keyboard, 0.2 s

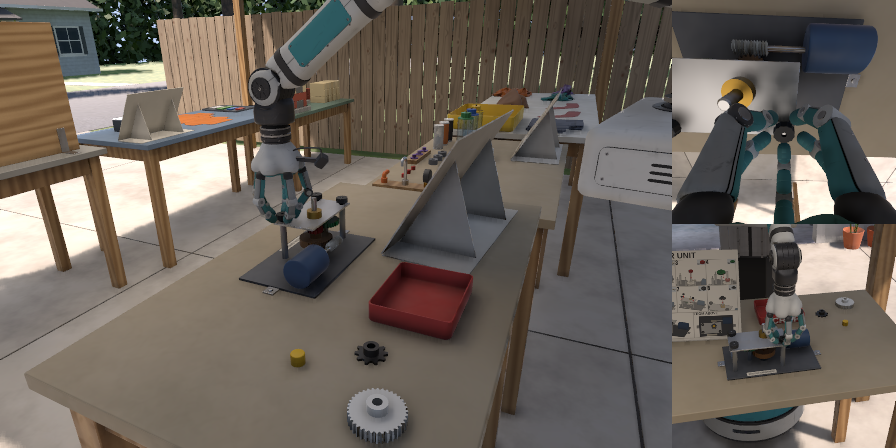R -120 329 889, 0 100 0, -98 0 -19, 34, tips 0 -25 147, 24 -8 147, 15 20 146, -15 20 146, -24 -8 146. Camera 438, -1 37 93, 100 3 0

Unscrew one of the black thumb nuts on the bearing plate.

> e22
